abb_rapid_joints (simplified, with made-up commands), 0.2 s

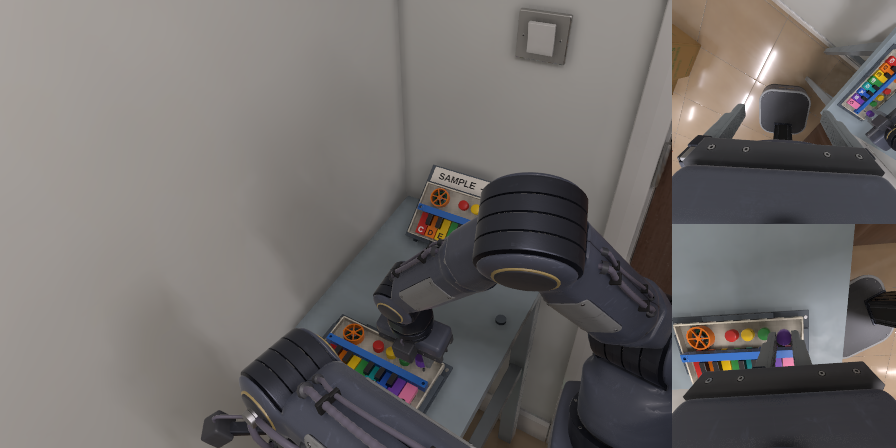R joints -45 49 -66 122 24 34 86, 355 -281 53, -8 -18 -98, -90 43 0, 20. L joints -30 29 3 86 -19 77 38, 444 39 264, 0 0 -100, 0 -100 0, 110. Torso joints 502. Base. Camera 324 285 901, 18 -71 -68, -98 -13 -12
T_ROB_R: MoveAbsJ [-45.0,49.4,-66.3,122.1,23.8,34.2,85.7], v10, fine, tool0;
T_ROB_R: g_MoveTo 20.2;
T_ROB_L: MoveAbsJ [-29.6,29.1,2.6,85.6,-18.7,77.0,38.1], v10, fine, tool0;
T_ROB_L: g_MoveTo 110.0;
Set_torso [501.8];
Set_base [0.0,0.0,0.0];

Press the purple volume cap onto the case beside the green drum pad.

T_ROB_R: MoveAbsJ [-45.1,50.0,-66.1,122.8,24.5,33.7,86.5], v30, fine, tool0;
T_ROB_R: g_MoveTo 9.5;
T_ROB_L: MoveAbsJ [-29.6,29.1,2.6,85.7,-18.7,76.9,38.1], v10, fine, tool0;
